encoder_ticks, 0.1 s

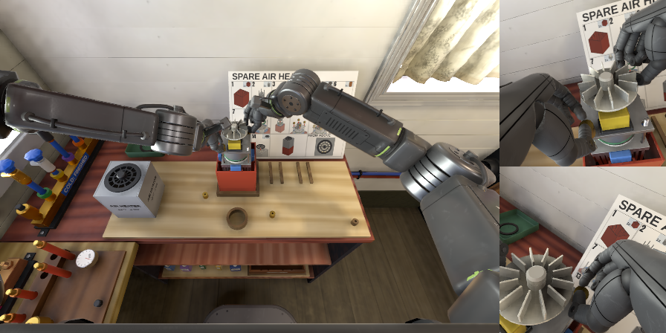R joints 67 28 -67 93 60 -61 54, 576 8 1018, -14 40 -91, 96 27 -3, 1, tips 14 29 91, 15 49 93, 5 36 62, -8 34 55, -18 33 50. L joints 108 39 -121 124 43 -58 130, 510 72 1021, 11 -41 -90, -96 -29 1, 0, tips 13 -30 91, 15 -49 93, 5 -36 62, -8 -33 55, -18 -33 50. Torso joints 769. Base. Head 0 53. Camera 130 1 1431, 60 0 -80, 0 -100 0
2806,2369,1287,3111,2726,1356,2658,1,14,29,91,15,49,93,5,36,62,-8,34,55,-18,33,50,3282,2494,669,3454,2538,1394,3526,0,13,-30,91,15,-49,93,5,-36,62,-8,-33,55,-18,-33,50,769,0,0,2048,2048,2647

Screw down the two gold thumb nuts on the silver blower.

2822,2306,1334,2889,3076,1311,2069,2,14,28,92,15,49,92,6,36,63,-8,34,55,-17,33,50,3279,2337,683,3422,2637,1111,3870,0,14,-30,90,15,-49,92,5,-36,62,-8,-33,55,-18,-33,50,769,0,0,2048,2048,2647
